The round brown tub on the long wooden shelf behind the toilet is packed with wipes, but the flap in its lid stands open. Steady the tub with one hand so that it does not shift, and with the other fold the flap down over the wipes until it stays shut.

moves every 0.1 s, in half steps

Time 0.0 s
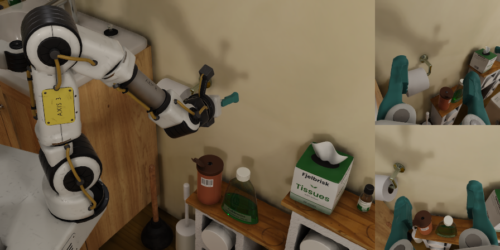C538 R515658479545529585589476461072e441587417 L438646516594507532531516406072e311636496

R499498498 L499498498
Le500516504
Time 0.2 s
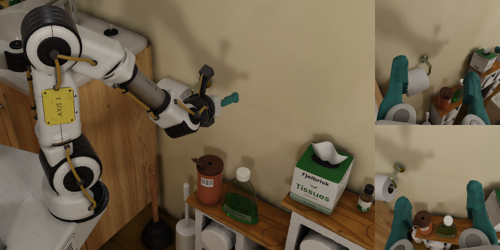C538 R515658479545529585589476461072e441587417 L438646516594507532531516406072e311636496

Le499542512
Le498564516
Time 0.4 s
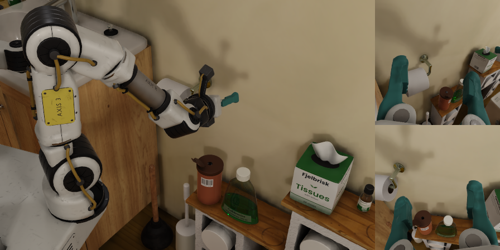C538 R515658479545529585589476461072e441587417 L438646516594507533531516406072e311639497

Le501576517
Le507586516
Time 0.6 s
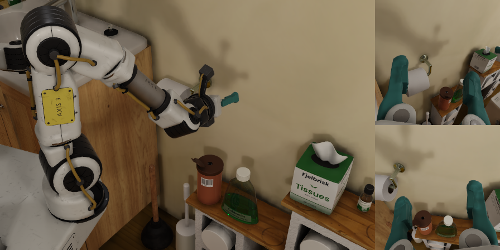C538 R515658479544529585589476461072e440587416 L438646516594507532531516406072e311647499

Le513592514
Le520598511
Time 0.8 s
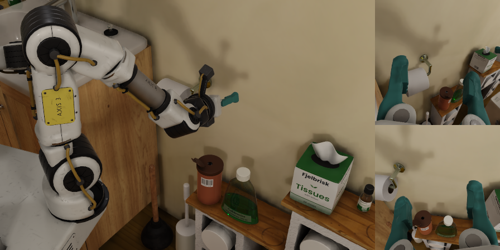C538 R515658479544529585589476461072e441587417 L438646516594507532531516406072e312656501

Le529604507
Le538610501
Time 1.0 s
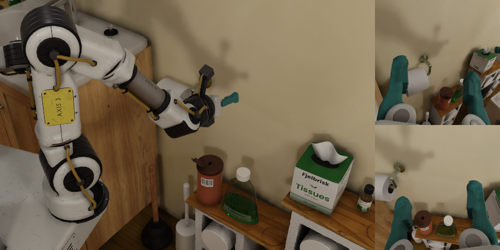C538 R515658479544529585589476461072e440587416 L438646516594507532531516406072e315666501

Le548612494
Le554606489
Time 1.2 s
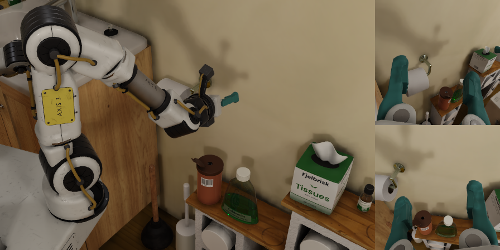C538 R515658479545529585589476461072e441587417 L438646516594507532531516406072e319677501

Le541570489
hold
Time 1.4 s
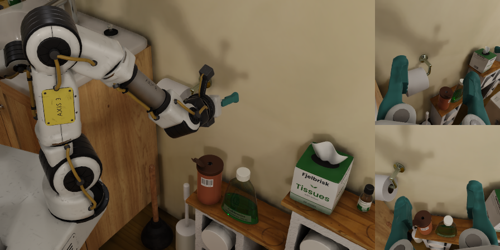C538 R515658479545529585589476461072e441587417 L438646516594507532531516406072e324685500

hold
hold
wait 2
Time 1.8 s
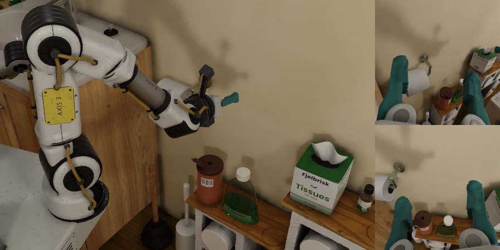C538 R515658479544529585589476461072e441587417 L438646516594507532531516406072e324685499

Le487476506
Le477462508
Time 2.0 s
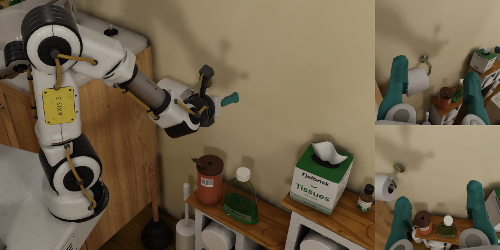C538 R515658479544529585589476461072e441587417 L438646516594507532531516406072e324684500

R502502499499498498500 L505500496e484464509
R505512502493496494500 L520504485499498498500e512488512
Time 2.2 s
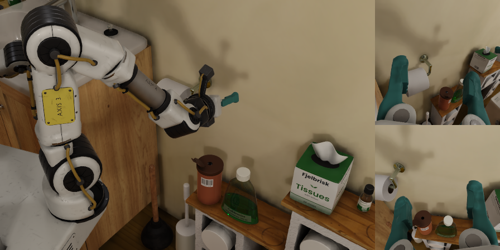C538 R515658479544529585589476462072e441587417 L439646516594507533531516406072e322680501

R511524506485492491500 L538514472497498499500e544510516
R511534510479490487500 L556530458496496500500
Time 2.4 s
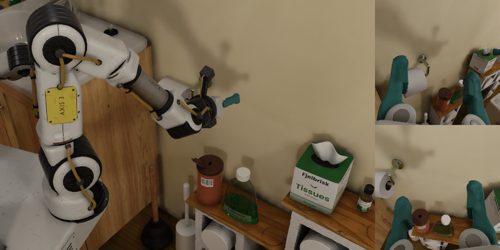C538 R516660480544531585589473464072e443587418 L441646515594507533532516407072e325681502

R511538515475488483500 L564546448496496500500
R507540521472490482500 L565558439496494500500
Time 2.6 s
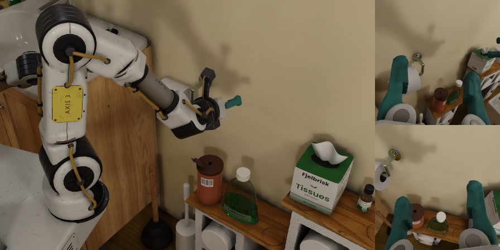C538 R517665482542536583589464472072e447588420 L449651509594508534533514407072e333685503

R505534526471490484500 L555564436496494500500e562538497
R498532529471492484500 L542568438496494500500e545522498
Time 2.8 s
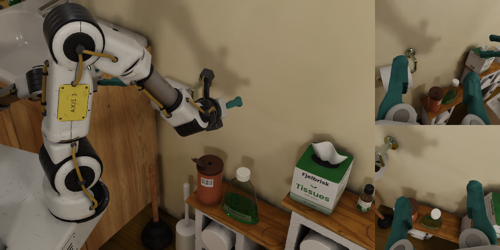C538 R518669484541542581587456479072e449588422 L455658503593508536535512407072e339689503

R494524527475494487500 L529558448e525500507
R494512516 L513532470497498499500e509478516
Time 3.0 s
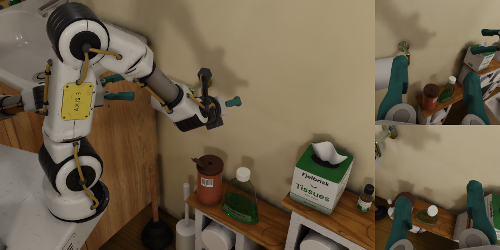C538 R518672487541547578585450485072e450588424 L458664498592509538537511408072e342690503

R498502505495498498500 L502510490e496460521
R497500503497500497464 L503506497e498460521
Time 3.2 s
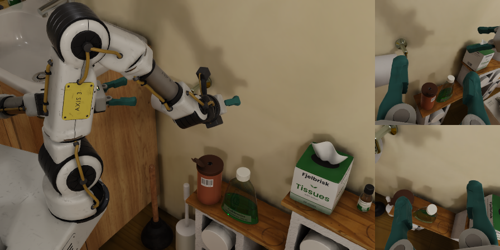C538 R518672488541549577585449487072e450588424 L459666496592508538537510408072e342687505

R494506516487498495500 L522528490498498501500e521492508
R489512529476496491500 L544550485496496500500e545518498
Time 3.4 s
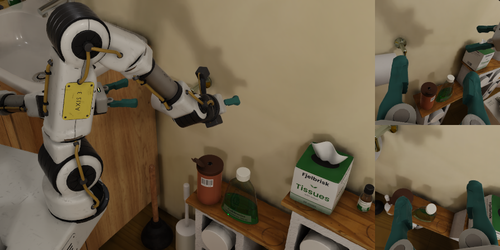C538 R517673489542551575584447489072e450589424 L460668496592509538538510408072e344685507

R486514537469496490500 L559566489496496500500e556512499
R482512539467498490500 L565570498496496500500e559494505
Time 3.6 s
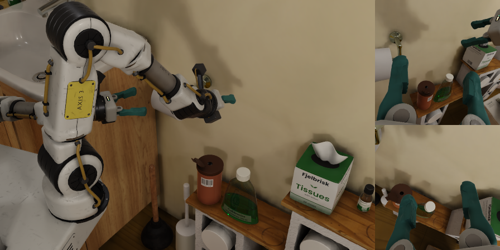C538 R516675493543557570582444496046e450589425 L466674495591509540539508408072e349687506

R478508538466500493500 L567568508496496500500e560486506
R475506537464500494500 L567568514496494500500e562484506
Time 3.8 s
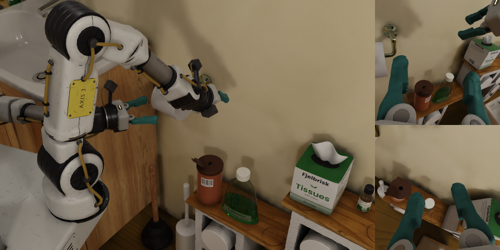C538 R514676497544563564581441503036e449589427 L473681495591510541540507409072e355685507

R474504535463500496500 L564568522496494500500e557498497
R474502535462500497500 L564568526496494500500e554508489
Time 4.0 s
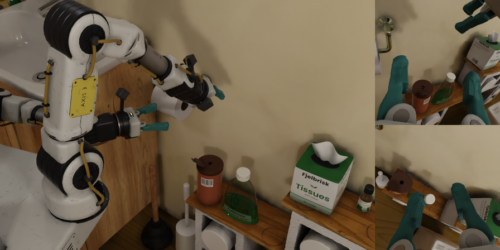C538 R512676501545570555580441510036e449589428 L478686496590510542542506409072e360684507

R506498493507500501500 L501502502500500500500
R513498479522500501500 L502502499500500500500
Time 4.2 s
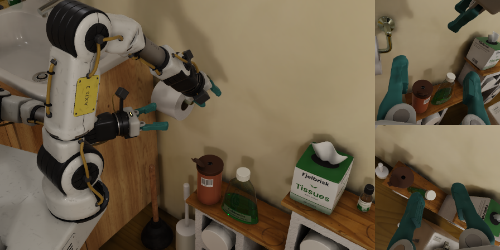C538 R511676503545573552580441513036e449589429 L478686497590510542542506409072e360685507

hold
hold
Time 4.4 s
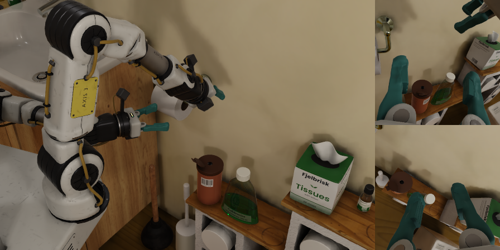C538 R513676500545569557580441508036e449589428 L478687496590510542542506409072e360685507

R499498498
R496498500497500499500 L493498499
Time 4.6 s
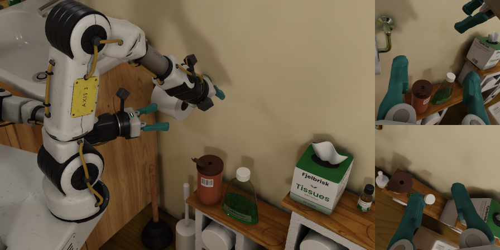C538 R513676500545569557580441508036e449589428 L478687497590510542542506409072e360685507

R487500510485500500500 L475496498499500503500
R478500525474500501500e510504509 L451492498498500505500
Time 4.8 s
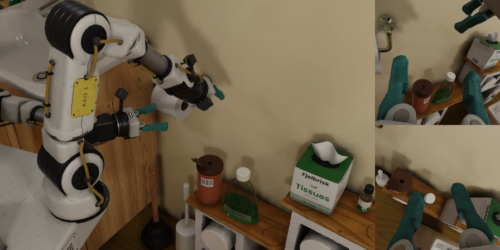C538 R512677501545571555580441511036e449589428 L476687496590511542542506409072e358685507

R473500534466500502500e519506513 L429482503498500505500
R473496534463502501500e522510521 L416474508496500506500
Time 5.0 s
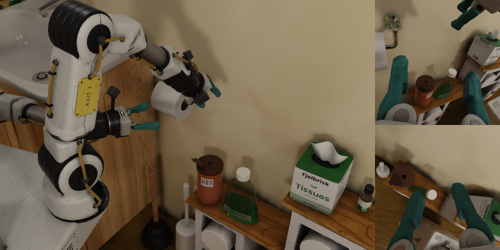C538 R510677503544575549580443515036e451589429 L472686496590512542542506409072e352683508

R469494533461502502500 L414464518497500508500
R470488531461500502500 L419458525495500509500
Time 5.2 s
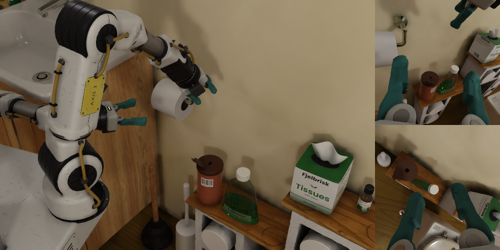C538 R507677508544582535581446524036e453591432 L461682498590516542541506409072e344680509

R476482524466500502500 L437458526497500508500
R485478515472500501500 L454466520498500505500
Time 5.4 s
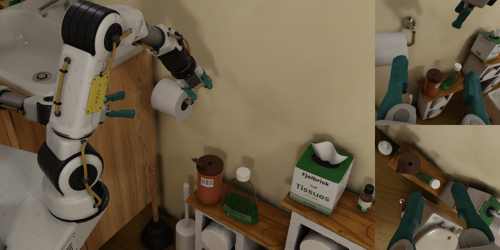C538 R505676510544586527581449529036e454592435 L456679500589518541541505409072e336675509

R493484505483500501500 L476480510
hold
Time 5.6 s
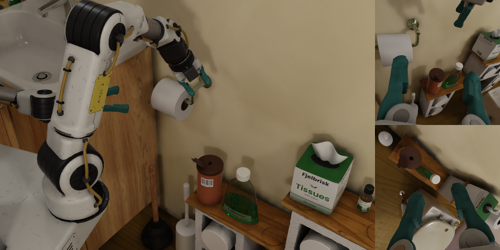C538 R503673511543588519581453534036e455592436 L452676502589520541541506409072e333672509

hold
hold
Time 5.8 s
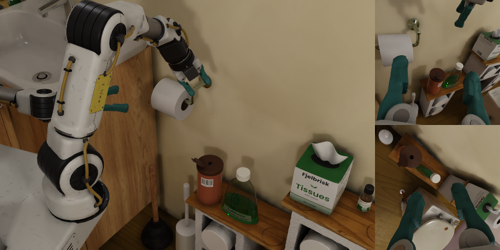C538 R503673511543588518582453534036e455592436 L452676502589520541541506409072e333672509

R499498498
hold
R498496496 L497496497
hold
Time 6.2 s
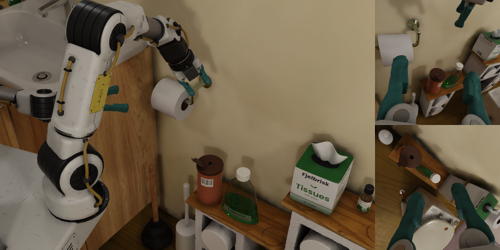C538 R503673511543588518582453534036e455592436 L451676502589520541541506409072e332672509

hold
hold
